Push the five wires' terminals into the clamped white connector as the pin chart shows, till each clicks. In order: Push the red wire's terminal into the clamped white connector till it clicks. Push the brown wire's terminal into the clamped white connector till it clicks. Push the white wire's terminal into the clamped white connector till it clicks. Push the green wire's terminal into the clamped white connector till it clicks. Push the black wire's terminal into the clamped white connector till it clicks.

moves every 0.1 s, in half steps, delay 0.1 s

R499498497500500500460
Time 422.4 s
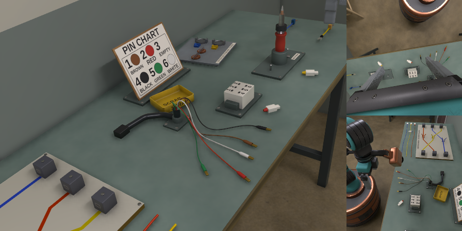C534 R584582449500600500445500417110

R491504491500500500460
R477512479499502497460
R457526461497504496460
R438538446495508493460
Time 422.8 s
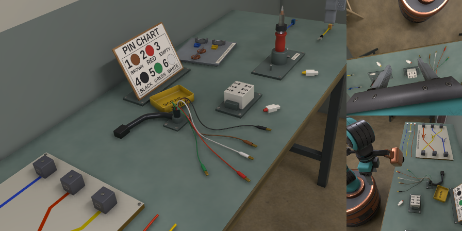C534 R582583447501600500444500417060

R423550436493510492477
R413558429492512489500
R408562426491512488500
R407564423491512488500
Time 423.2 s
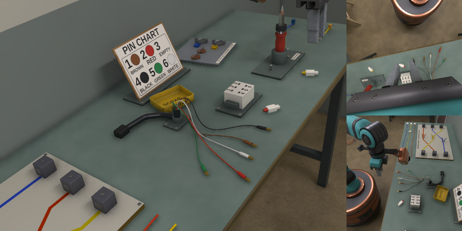C534 R569592437506600496439500421026

R406568425489514487500
R408570426489514487500
R410574427486516488500
R412576428484516487500
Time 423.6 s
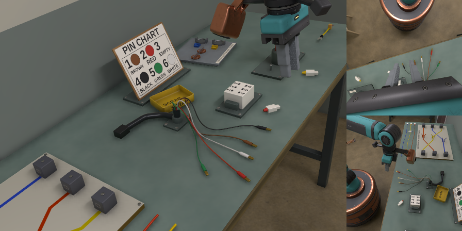C534 R553604424514598489433501426026

R413580430483518486500
R414584431483520486500
R419590436481520485500
R426594440479522484500
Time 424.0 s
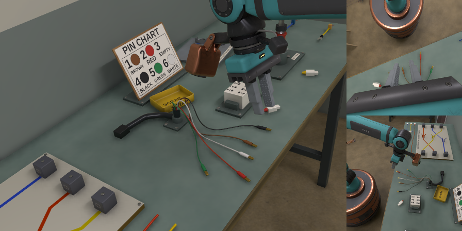C534 R538618412521595478426501433026

R436594450479522484500
R450590462480520487500
R467578473485514490500
R480562482
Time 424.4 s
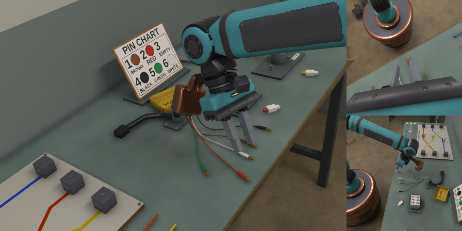C534 R527634404526589464418501443026

R490544490
R497528494
R499516497
R501510498
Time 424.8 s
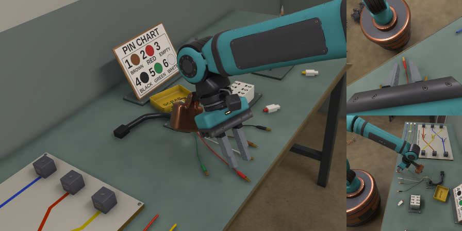C534 R525642402527588461417501444026

hold
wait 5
R501496498
hold
hold
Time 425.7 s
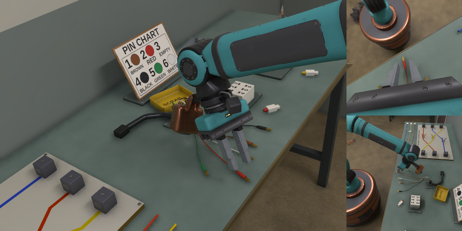C534 R525643402527588461417500444026

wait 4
R504510500504500505500
R504522500508500506500
R504530500
R502532501505500503500
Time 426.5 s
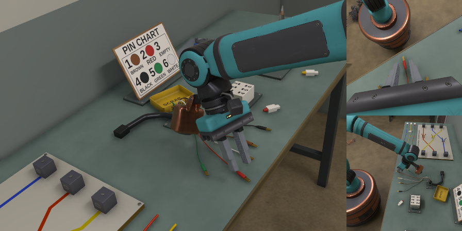C534 R526645403525589463417500444026

R502526501504500502500
R503520499
R501510498
hold
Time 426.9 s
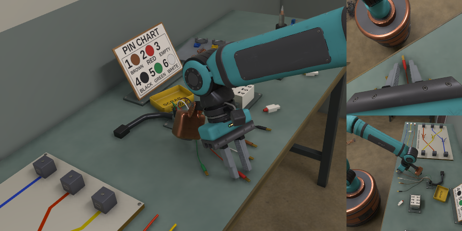C534 R526650403524590465417500444026

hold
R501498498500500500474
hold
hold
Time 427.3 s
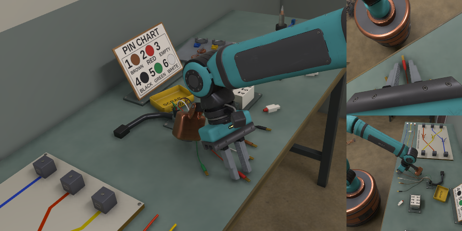C534 R526651403524591465417500444014

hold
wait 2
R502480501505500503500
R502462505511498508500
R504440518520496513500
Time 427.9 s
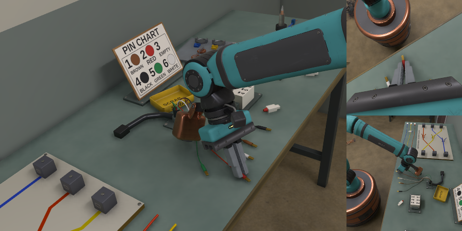C534 R526650403524591465417500444006

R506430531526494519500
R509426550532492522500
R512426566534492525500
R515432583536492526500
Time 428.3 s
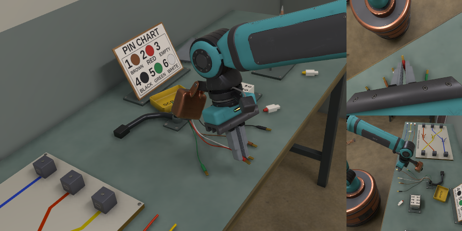C534 R527640408515596478419500442008

R517440595536492526500
R517448604536492526500
R518456610535492528500
R516462613535492528500
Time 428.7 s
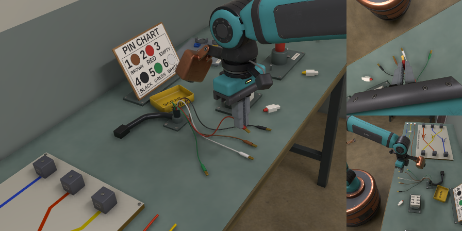C534 R529629423501600499422500438006

R516468613535492528500
R515474612535492528500
R516480611536492531500
R513486607536492531500
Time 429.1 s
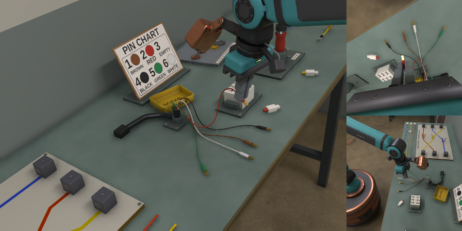C534 R531624442484597518425500434006

R511492601535490532500
R509498593535490532500
R506502585533492531500
R506504574533492531500
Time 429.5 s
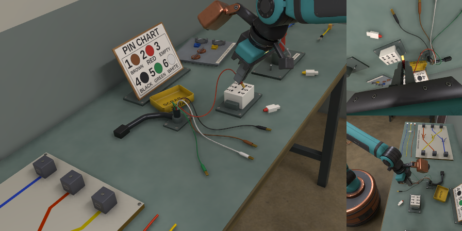C534 R533622460465587535429499430006

R502506564532492533500
R502510551532492533500
R502510542530494532500
R505512530528494529500
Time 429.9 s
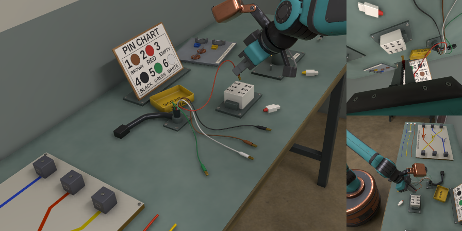C534 R533623472447571547433499426006

R502512522524494527500
R501510514521494525500
R502508510520496522500
R502508505516496517500
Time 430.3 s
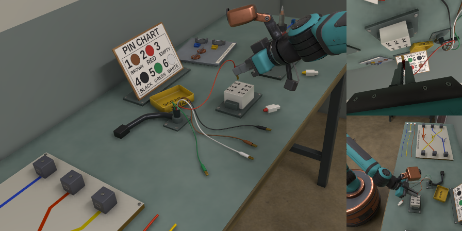C534 R533626477435554554436499423006

R501506503513498514500
R500506500509498509500
R498506499
R498504499
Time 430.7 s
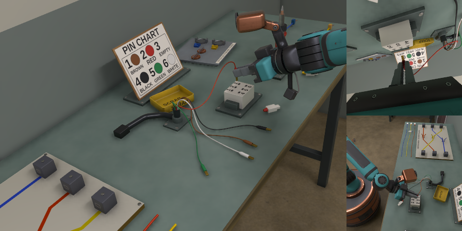C534 R534627478430543557437500422006

R499504497
hold
hold
hold
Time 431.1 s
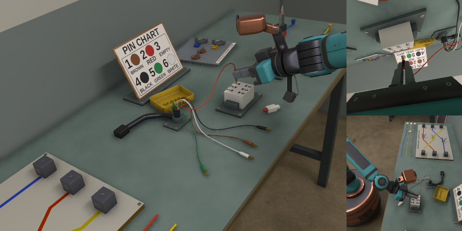C534 R533629478429542557437500422006

hold
hold
hold
R499496497
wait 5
R501504498499500502500
R500512500
R500518500
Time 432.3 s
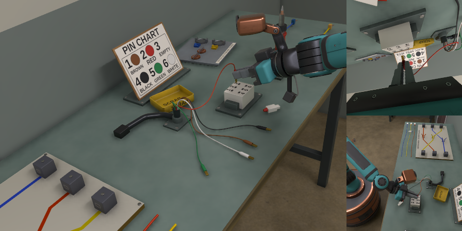C534 R533629478429542557437500422006

R500518500
R501514498
R501512498
R499510497
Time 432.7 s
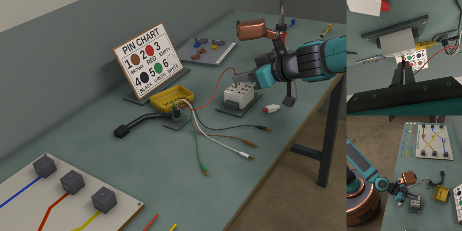C534 R533632478429542557437499422006

R499510497
R499514497
R499522497
R499530497
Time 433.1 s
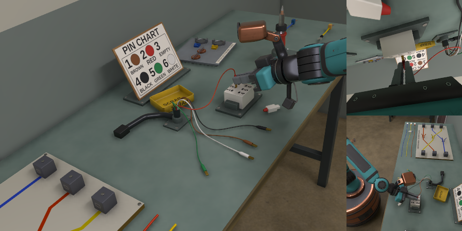C534 R533633478429540557437500422006

R499536497
R499538497
R501534498
hold
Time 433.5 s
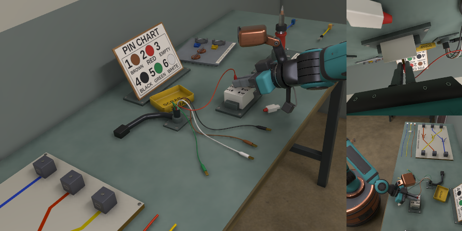C534 R533636478428539558437500422007

hold
hold
hold
R501508498
R501500498
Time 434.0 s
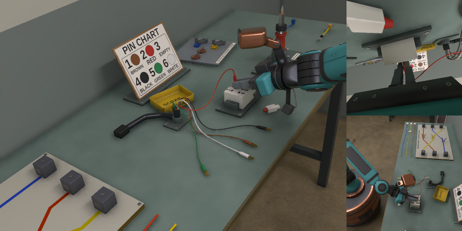C534 R533637478428539558437499422007

R502490496497500496500
R502482496
R502472496
R502470496
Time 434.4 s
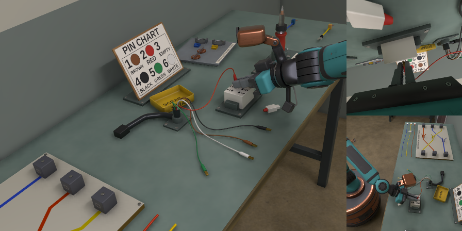C534 R533636478429542557437499422007

R501478498
hold
hold
R499496497
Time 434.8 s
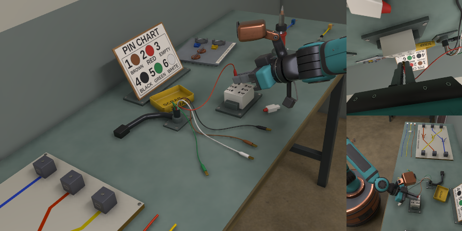C534 R533633478429541557437499422007

hold
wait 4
R502484496
R503474495498500499500
R503466490493502492500
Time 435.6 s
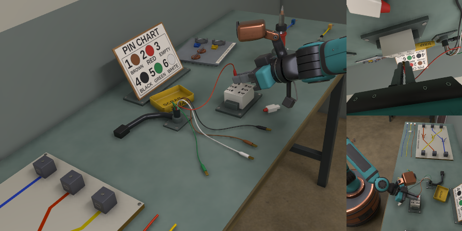C534 R533632478429541557437499422007

R504470488487502486500
R504472484484504480500
R504476484481506476500
R504478480479506475500
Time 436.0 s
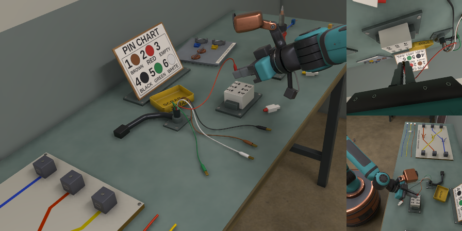C534 R534628477432549555437499423007

R503480477477508474500
R504480468475508471500
R504480459473508470500
R505482448471508466500
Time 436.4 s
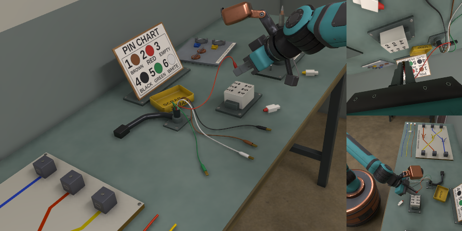C534 R534624473443566549433499425007

R505486439469510465500
R503490431469510465500
R501492426468510467500
R499496418467510469500
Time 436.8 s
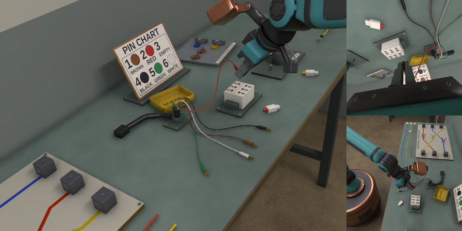C534 R534622464461583539429500429007

R498500410465510468500
R494506401465508468500
R491510398464508469500
R491514395464508469500
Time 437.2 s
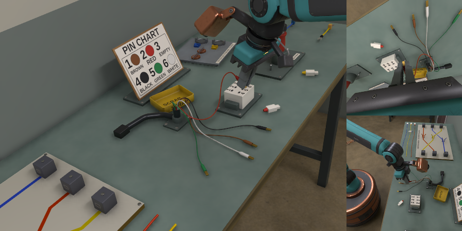C534 R534622449480595523425500433007

R490520392463508471500
R489526390463508471500
R487530389462508473500
R486536390461508472500
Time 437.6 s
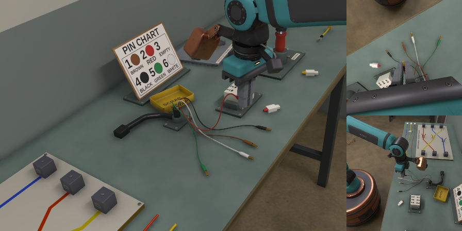C534 R532626432498600504422501437007

R486542395461508472500
R485550401461508472500
R487554407461508475500
R488562416466508479500
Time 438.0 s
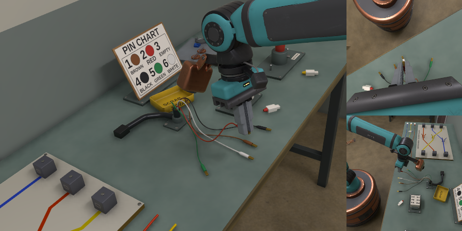C534 R530632414514597482419501441007

R489566428472506485500
R492566448482504491500
R494556465
R497542480
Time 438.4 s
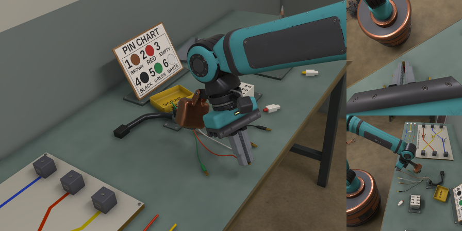C534 R528644402524591465417501444007

R498528490
R500516496
R501508498500500500510
R501502498500500500507
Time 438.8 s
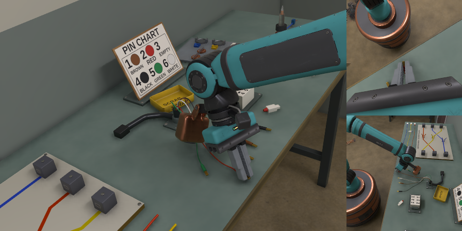C534 R528650399524590464417500444007

hold
hold
hold
R503490499
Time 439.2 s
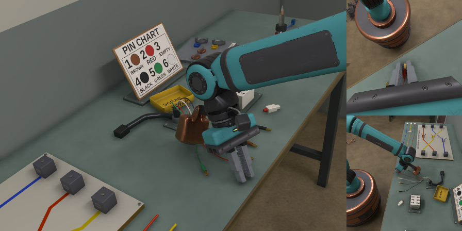C534 R528650399524590464417500444014

R503478499500500500512
R501470498
R501468498
R501476498
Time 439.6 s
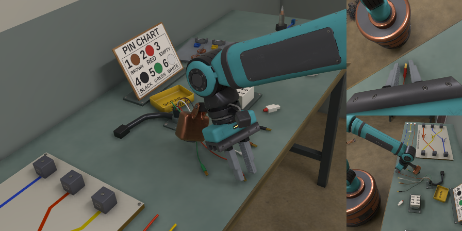C534 R528648399524590464417500444026

hold
hold
hold
hold
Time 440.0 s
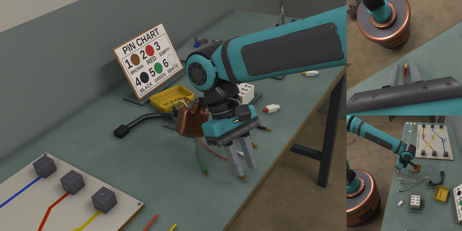C534 R528645399524590464417500444026

hold
hold
hold
hold
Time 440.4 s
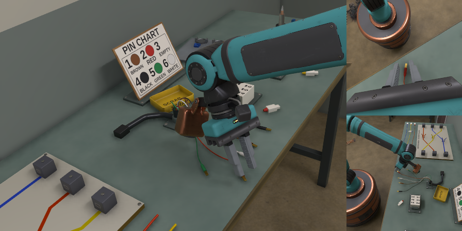C534 R528645399524590464417500444026

R500498500
hold
hold
hold
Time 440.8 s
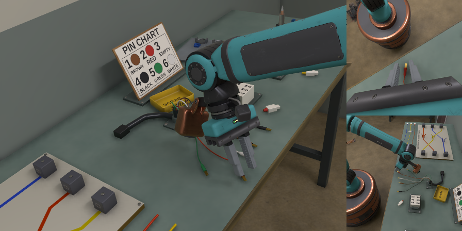C534 R528645399524590464417500444026

R499500506500512500500
R496504512500526500500
R495508518502536501500
R492510519502538501500
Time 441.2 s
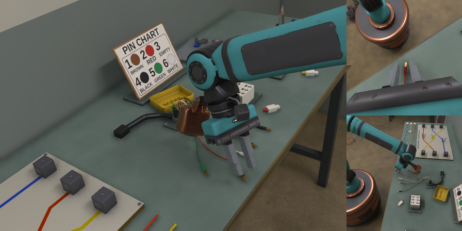C534 R527645400522590463414500449026

R492510519502538501500
R492510519502536501500
R495514513502526501500
R499518506
